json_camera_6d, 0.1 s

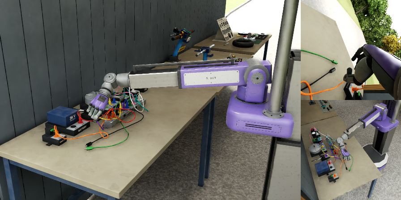R -274 107 1588, -42 89 17, -4 17 -98, 11, tips 17 27 104, 17 69 106, 7 36 86, -9 32 78, -18 32 70. Base. Camera 805, 1 -93 -37
{"arm": {"position": [-0.274, 0.107, 1.588], "rotation": [0.908, 0.417, 0.037, -0.039, 0.172, -0.984], "gripper": 0.011, "thumb": [0.017, 0.027, 0.104], "index": [0.017, 0.069, 0.106], "middle": [0.007, 0.036, 0.086], "ring": [-0.009, 0.032, 0.078], "little": [-0.018, 0.032, 0.070]}, "base": [0.000, 0.000, 0.000]}

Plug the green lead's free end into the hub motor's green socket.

{"arm": {"position": [-0.275, 0.125, 1.573], "rotation": [0.824, 0.523, 0.220, 0.141, 0.186, -0.972], "gripper": 0.011, "thumb": [0.017, 0.026, 0.104], "index": [0.017, 0.070, 0.105], "middle": [0.006, 0.036, 0.086], "ring": [-0.009, 0.032, 0.078], "little": [-0.018, 0.033, 0.071]}, "base": [0.000, 0.000, 0.000]}
